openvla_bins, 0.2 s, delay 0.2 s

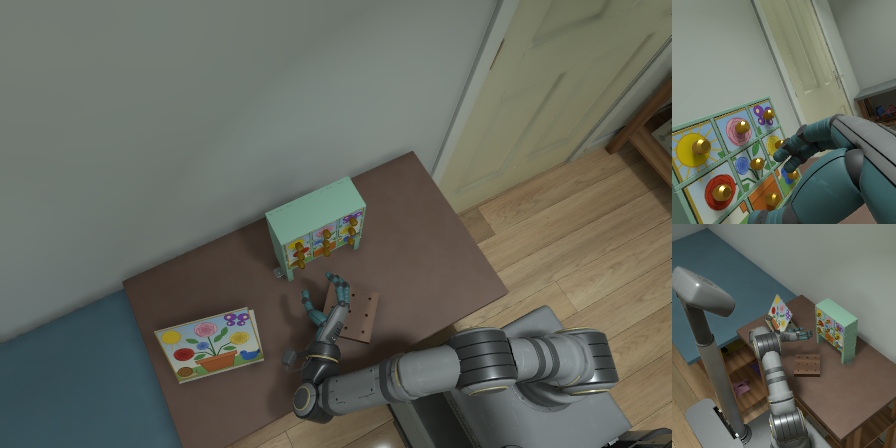R -34 123 973, -44 -69 58, 84 -55 -2, 45, tips 12 10 104, 20 68 105, 6 68 105. Base. Camera 1098, 2 -41 -91

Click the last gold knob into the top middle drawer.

128 128 128 128 128 128 143 128 128 128 128 128 128 128 128 128 128 128 128
